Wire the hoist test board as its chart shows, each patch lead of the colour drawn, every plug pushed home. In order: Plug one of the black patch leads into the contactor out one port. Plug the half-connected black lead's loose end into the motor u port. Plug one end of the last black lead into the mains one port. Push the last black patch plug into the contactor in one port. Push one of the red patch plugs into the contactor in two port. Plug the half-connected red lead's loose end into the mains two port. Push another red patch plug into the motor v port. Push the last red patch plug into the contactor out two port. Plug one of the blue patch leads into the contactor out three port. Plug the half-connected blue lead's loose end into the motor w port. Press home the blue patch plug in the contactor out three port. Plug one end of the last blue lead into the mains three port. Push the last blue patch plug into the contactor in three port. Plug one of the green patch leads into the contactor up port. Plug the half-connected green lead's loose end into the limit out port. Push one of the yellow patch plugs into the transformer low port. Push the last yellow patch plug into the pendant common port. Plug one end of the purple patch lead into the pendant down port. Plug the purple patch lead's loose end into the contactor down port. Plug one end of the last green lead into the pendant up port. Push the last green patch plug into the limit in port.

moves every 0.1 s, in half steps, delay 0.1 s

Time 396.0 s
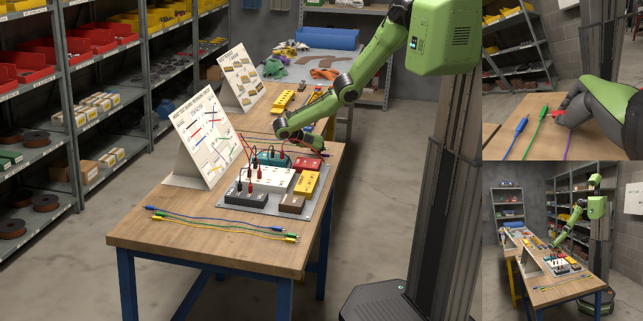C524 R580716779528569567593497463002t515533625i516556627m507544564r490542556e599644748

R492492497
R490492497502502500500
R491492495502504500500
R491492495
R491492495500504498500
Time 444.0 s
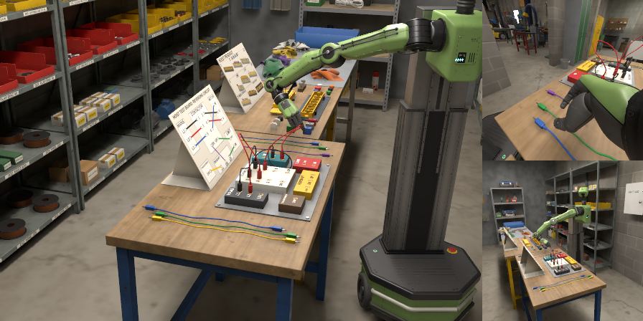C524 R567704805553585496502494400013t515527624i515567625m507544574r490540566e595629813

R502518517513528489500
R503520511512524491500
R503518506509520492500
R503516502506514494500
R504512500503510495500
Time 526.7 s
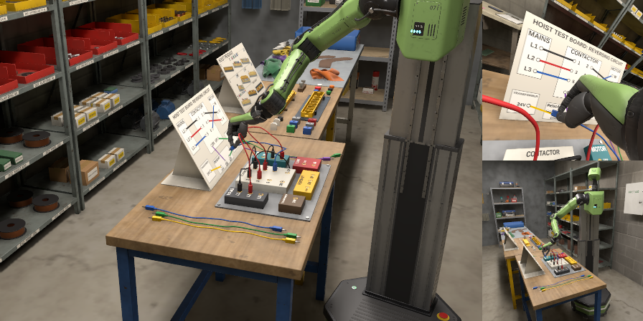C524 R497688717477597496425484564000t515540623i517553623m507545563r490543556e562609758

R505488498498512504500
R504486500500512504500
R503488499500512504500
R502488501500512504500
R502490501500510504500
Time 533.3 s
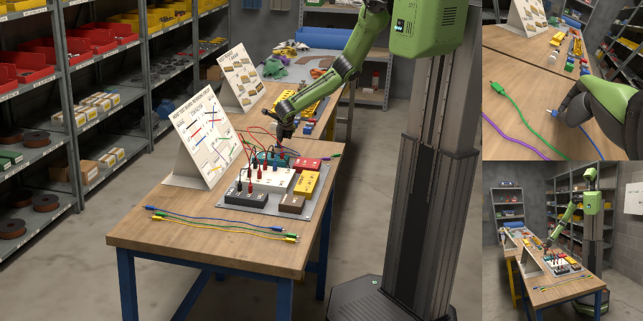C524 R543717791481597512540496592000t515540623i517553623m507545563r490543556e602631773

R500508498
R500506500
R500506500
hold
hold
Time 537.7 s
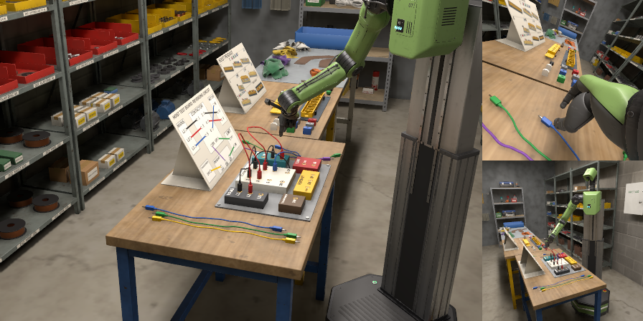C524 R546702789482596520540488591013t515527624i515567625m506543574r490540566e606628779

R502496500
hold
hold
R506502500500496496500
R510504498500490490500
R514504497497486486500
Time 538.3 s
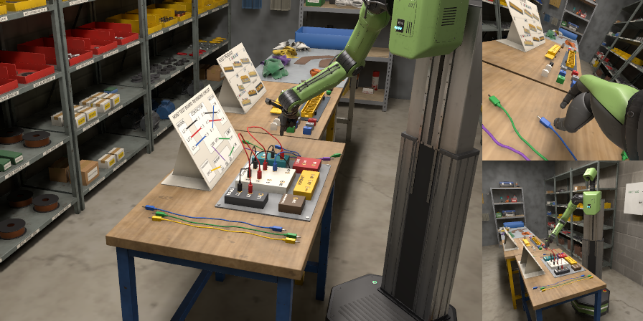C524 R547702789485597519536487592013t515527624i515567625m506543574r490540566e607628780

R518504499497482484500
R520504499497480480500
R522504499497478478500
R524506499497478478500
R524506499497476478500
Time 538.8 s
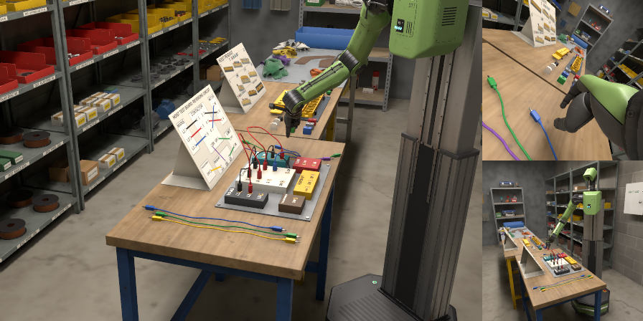C524 R553703788499599516516485597013t515527624i515567625m506543574r490540566e610627782

R524504499497476478500
R524504499497478478500
R526504499497478478500
R526504499497478476500
R526502501497478476500
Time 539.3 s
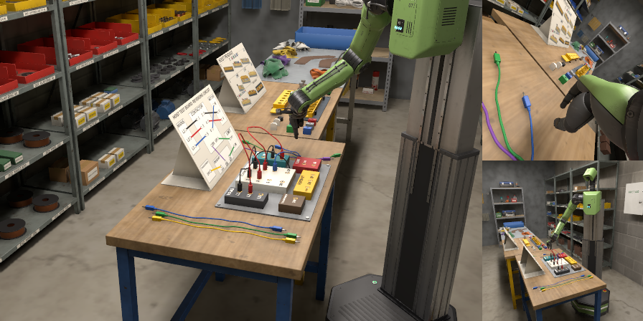C524 R560704788516598515492486599013t515527624i515567625m506543574r490540566e614625784

R526502501497478478500
R526500501497478478500
R526500501497476478500
R526500503497478478500
R526500501497478478500
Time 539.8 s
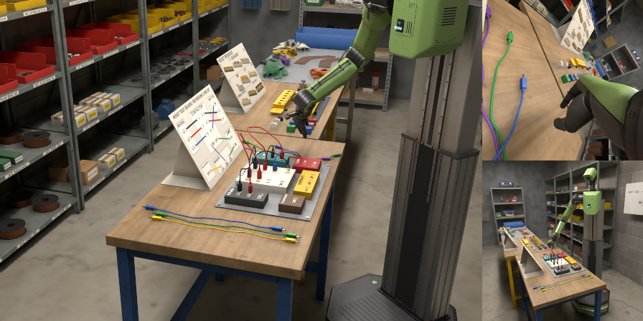C524 R567704789532593518470492595013t515527624i515567625m506543574r490540566e617624786

R526500501497478476500
R526500501497478476500
R526500503497478478500
R526498503497478478500
R526498503497476478500
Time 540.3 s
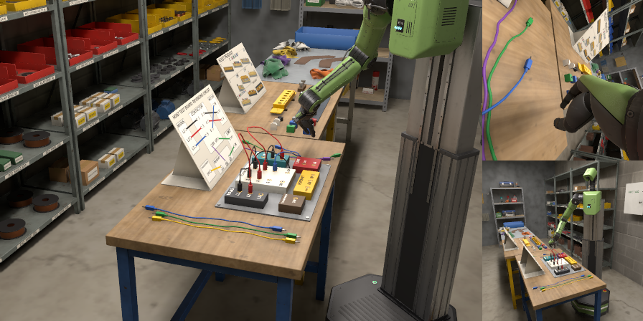C524 R575704790546585524450503587013t515527624i515567625m506543574r490540566e620622788

R526498503497476476500
R526496503497478478500
R526496503497478478500
R526496503497478478500
R526496503497478476500
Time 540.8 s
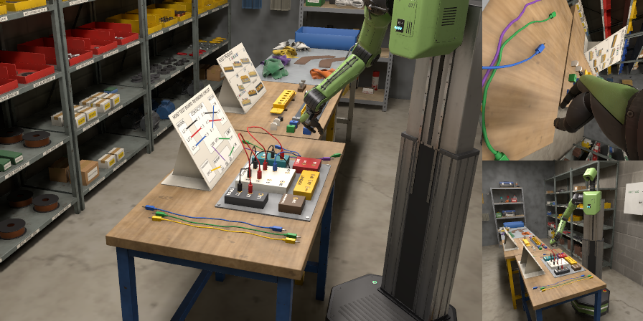C524 R582702791557575533435517574013t515527624i515567625m506543574r490540566e624620790

R526496505497478476500
R526494505497478478500
R524494505497478478500
R524494505497478478500
R524494505497478478500
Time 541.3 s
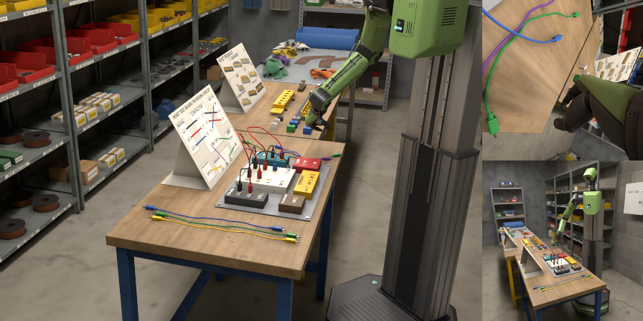C524 R589700793564564544427533559013t515527624i515567625m506543574r490540566e627618792

R524492505497478476500
R524492505497478476500
R522492503497480478500
R520494503497482482500
R516494503497484484500
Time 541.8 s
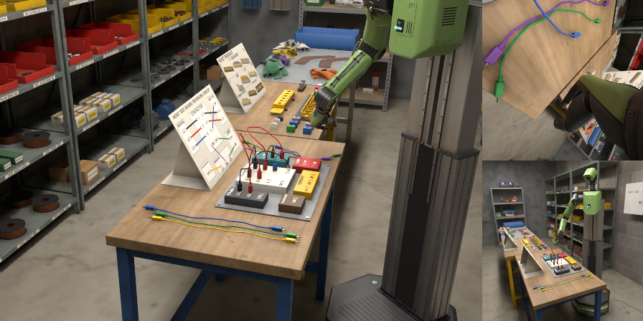C524 R595698795566552555425549544013t515527624i515567625m506543574r490540566e630615793

R512496503497488488500
R508498502500492492500
R504498502500496496500
hold
hold
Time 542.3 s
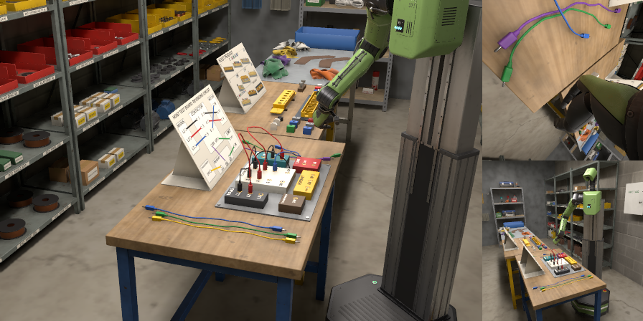C524 R597697796565548559425554538013t515527624i515567625m506543574r490540566e630615794

R500500498
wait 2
B499500503
B496500511
B491500524
B486500537
B482499549
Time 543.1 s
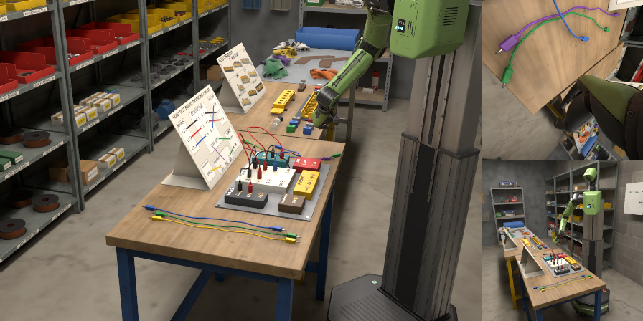C524 R595697794562548561424554535013t515527624i515567625m506543574r490540566e628615794

R500500500 B478499559
B475498567
B473498572
B472498577
B471498578
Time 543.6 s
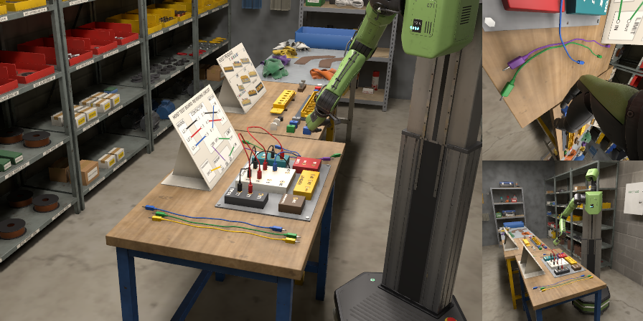C524 R585697785546548574417554516013t515527624i515567625m506543574r490540566e617615792

B470498579
B471498577
R500500500 B473498573
B476498566
B479498557
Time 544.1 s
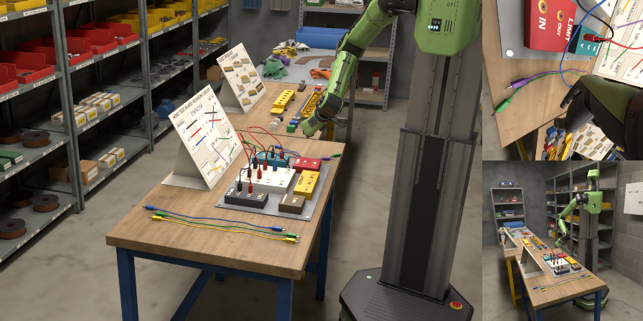C524 R576697771524548584416554493013t515527624i515567625m506543574r490540566e605615787

B482499547
B486499535
R502500501 B491499524
B496499512
R500500500
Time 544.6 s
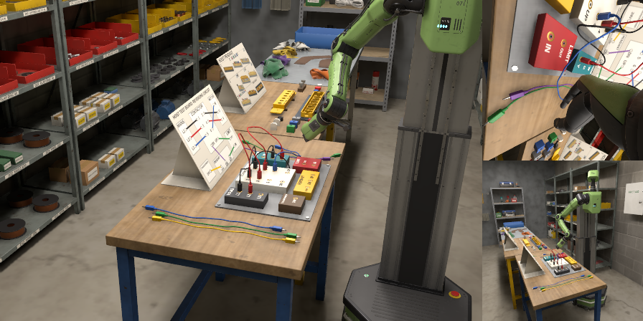C524 R574697764512548587418554481013t515527624i515567625m506543574r490540566e601615784

hold
hold
hold
R502500501502496497500 B500500500
R502500501505490491500
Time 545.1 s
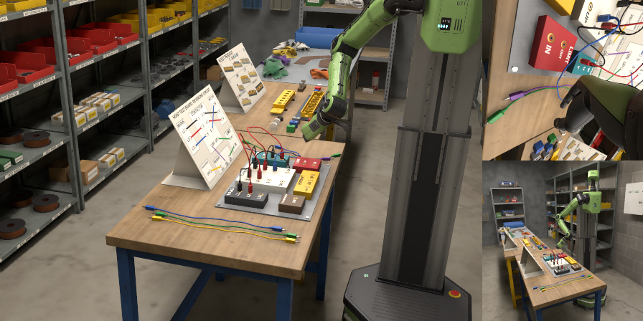C524 R574697764512548587418554481013t515527624i515567625m506543574r490540566e601615784

R502500501507484488500
R502500501509482485500
R503500502512480481500
R505502504511476479500
R506502505513476477500
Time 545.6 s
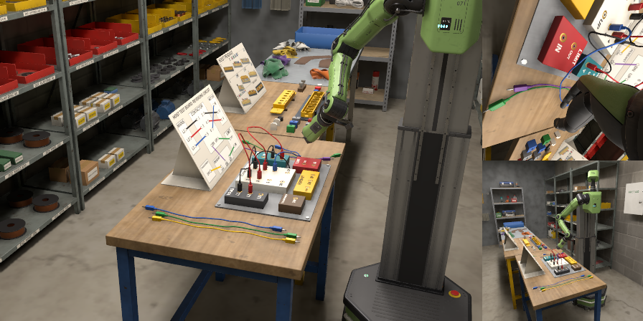C524 R574697765504540592430567474013t515527624i515567625m506543574r490540566e602616784

R505500506514476478500
R504500505514476478500
R504500505513476477500
R506502505513478477500
R506500505513478477500
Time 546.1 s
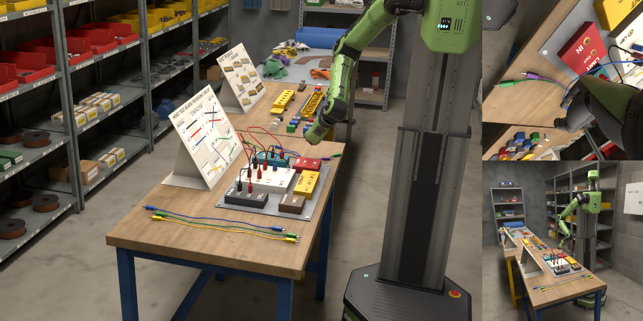C524 R574697767490529595452582470013t515527624i515567625m506543574r490540566e604617784

R505500504513476477500
R504500505513476477500
R505502506516478477500
R506502505516478477500
R505502504514478475500
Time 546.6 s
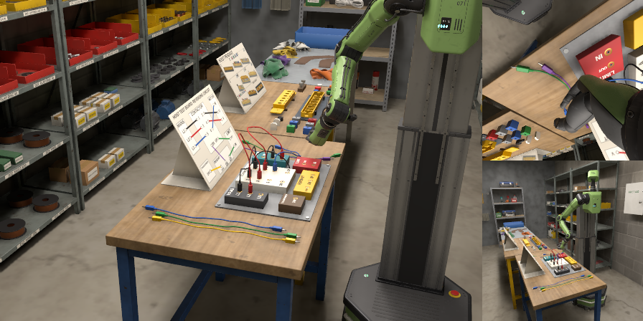C524 R575697768475521595477594474013t515527624i515567625m506543574r490540566e606619783

R505500504514476475500
R506500505514476475500
R506502505514478475500
R505504504513478477500
R505502504514478475500
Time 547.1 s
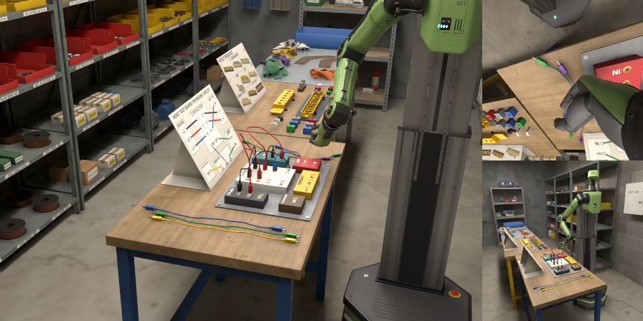C524 R576697769460516590503599484013t515527624i515567625m506543574r490540566e608620782

R502502504514478475500
R502502504514478475500
R500502503514478475500
R499502504514478475500
R499502504514478475500
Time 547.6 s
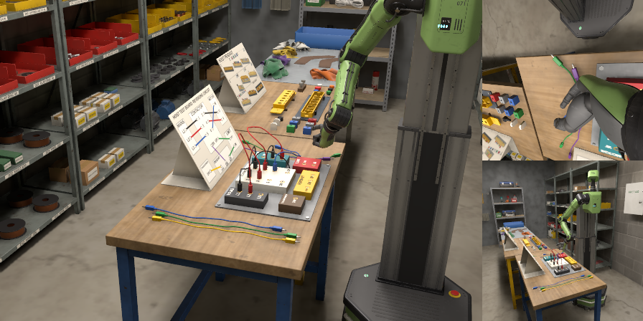C524 R575697770446516583528596499013t515527624i515567625m506543574r490540566e610622781

R496502505514478475500
R495502504515478474500
R494502505515480474500
R492502507517480475500
R492502507515480474500
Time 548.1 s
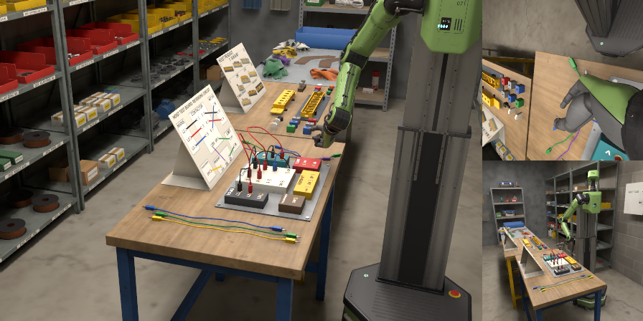C524 R574698771435520573547586519013t515527624i515567625m506543574r490540566e610623780

R491502505515480474500
R490500507517482475500
R488500509517482475500
R485500509517482475500
R483500509517482475500
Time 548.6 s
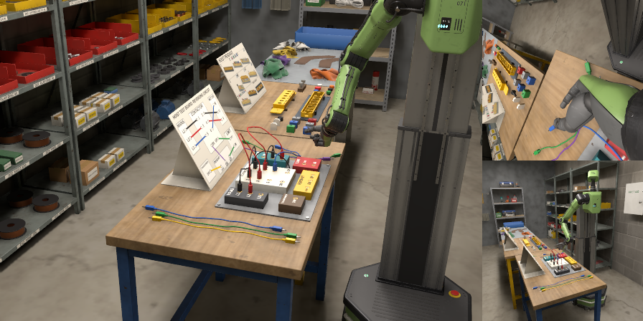C524 R571699772428526564561568540013t515527624i515567625m506543574r490540566e609624778

R483498509518484473500
R481496511520484475500
R479496511520486475500
R477496513520486475500
R477496513518486473500
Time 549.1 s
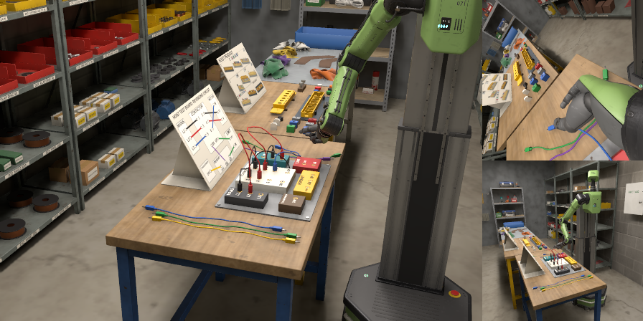C524 R566699775426533559567545559013t515527624i515567625m506543574r490540566e607625775

R476496514518488473500
R476498514518488473500
R476500514518490473500
R476502514516490472500
R476506514514492473500
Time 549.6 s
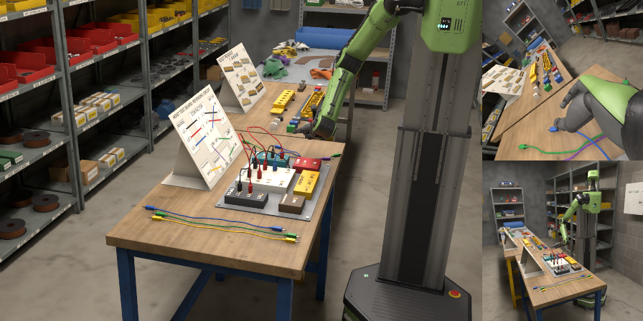C524 R559699779429542557568517572013t515527624i515567625m506543574r490540566e603626772

R477510517514492473500
R478518519510492475500
R478524516506494476500
R481530515502494481500
R485532513498496486500
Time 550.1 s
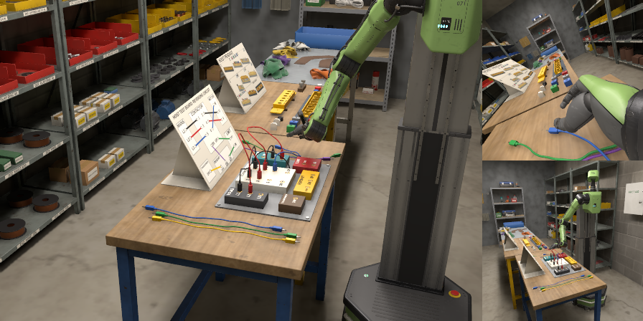C524 R554704783436552557564495577013t515527624i515567625m506543574r490540566e601628767

R491528511496498492500
R496522505495498496500
R499514502
hold
hold
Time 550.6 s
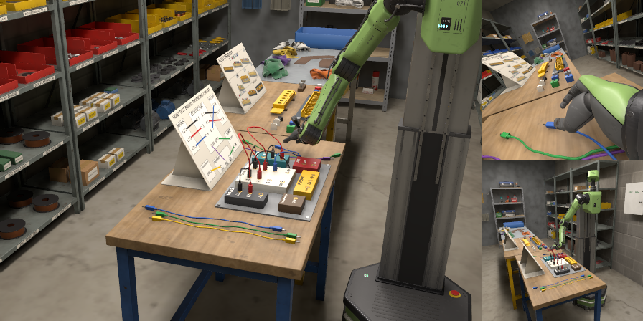C524 R552709785438557554562493578013t515527624i515567625m506543574r490540566e600629764

hold
R499502502
R496504505499500502500
R494504505497498500500
R492504504
R492506507497498500500
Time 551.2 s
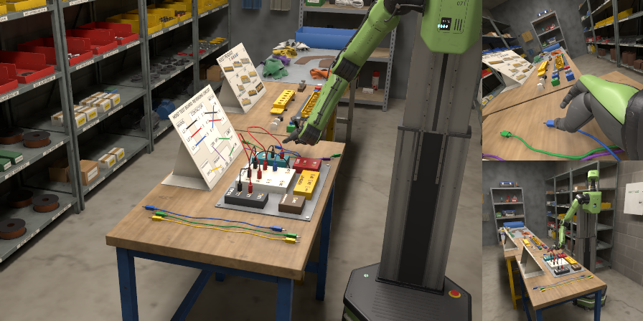C524 R550710786438558553561494579013t515527624i515567625m506543574r490540566e600629764

R492508507497498500500
R491508508497498500500
R490508507497498500500
R490508507496498502500
R490508507497498500500
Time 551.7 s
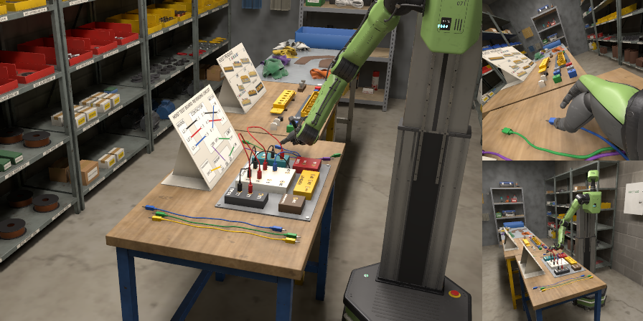C524 R548713788436559550560497580013t515527624i515567625m506543574r490540566e599629763

R491510508497498500500
R491510508496498499500
R491510508
R491510508497498500500
R492508507497498500500
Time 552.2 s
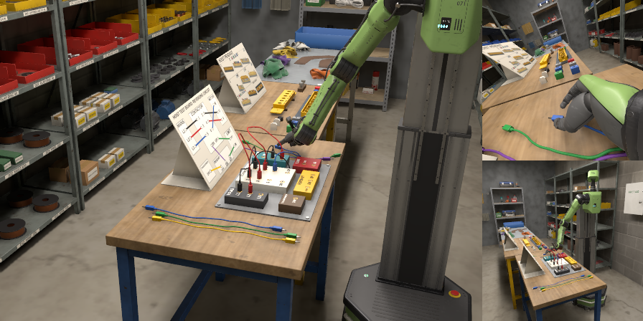C524 R545715790436560547559499581013t515527624i515567625m506543574r490540566e598629762

R494508508498498499500
R495508506498500499500
R496508505498500499500
R498508503
R498508503498500499500
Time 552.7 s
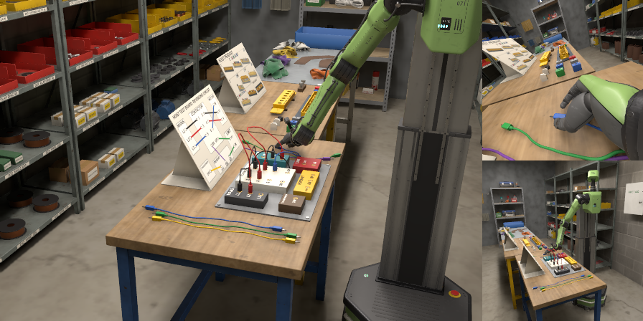C524 R544717792436562546558500581013t515527624i515567625m506543574r490540566e597630760

R499508502498500499500
R500508500498500499500
R500506500500500497500
R498506499
R498504499498500499500
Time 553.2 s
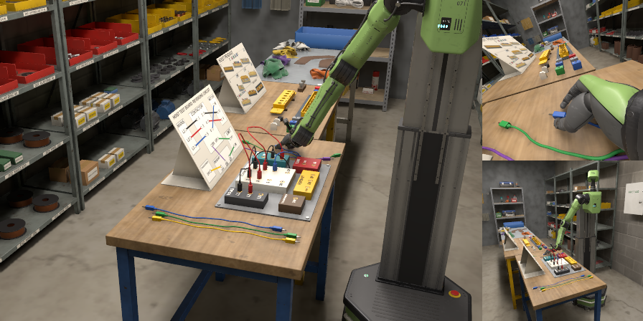C524 R543719792437563545559500581013t515527624i515567625m506543574r490540566e597631757

R501504498
hold
R500504500
hold
R501502498500500497500
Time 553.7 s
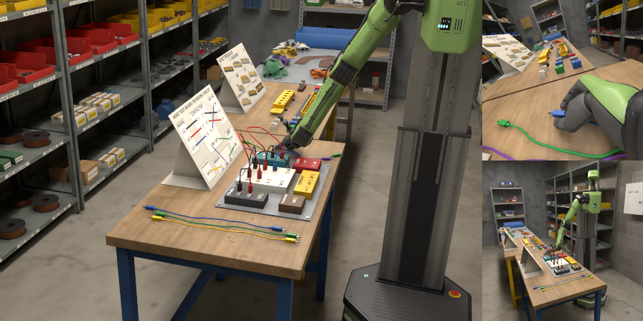C524 R543720792437564545559501581013t516527624i515567625m506543574r490540566e597631756

hold
Rt499501500
Rt498501500
R500502500t499505500i500495500
hold
Rt499506500i500495500
Rt498505500i500494500
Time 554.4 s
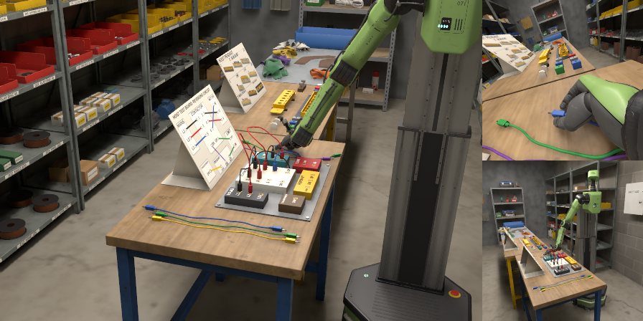C524 R544720792438564545559500581008t516530625i516563626m506543574r490540566e597631756

Rt498505500i500494500
Rt498506500i500494500
Rt499506499i501493499
Rt499506498i501493498
Rt500514495i503484494m500500498r500500498
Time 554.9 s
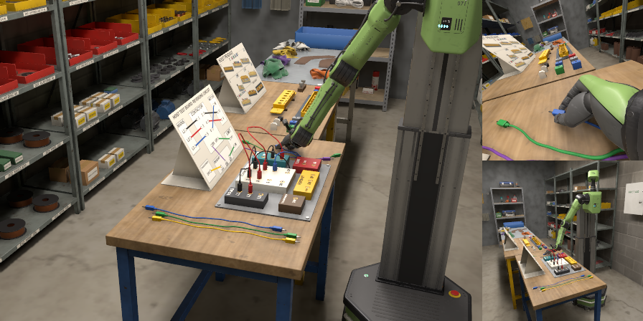C524 R544720792438564545559500581002t517535625i516559627m506543574r490540566e597631756

Rt501522491i504477490m500500497r500500497
Rt501524490i504477489m500500497
R500500500499500502500t501524490i504477490m500500497r500500497
R501498498m500500497r500500497
R500494500502500501500m500500497
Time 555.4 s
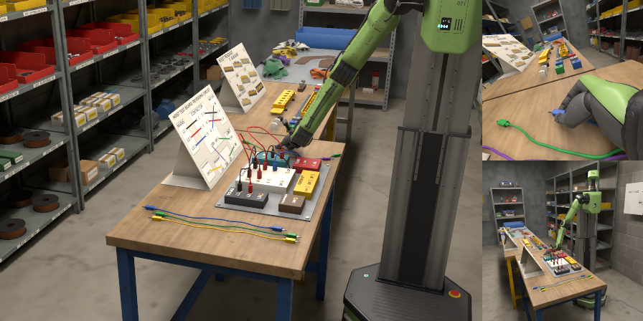C524 R544720792437564545558500581000t516536624i516558626m507543570r490540562e597631757

R500490500502500501500t500517494i503482493m500500497r500500497
R500488500t500511497i502488496m500500497
R501488498502500504500m500500497r500501497
R501488498m500500497
R503486500503500502500m500500497r500501498
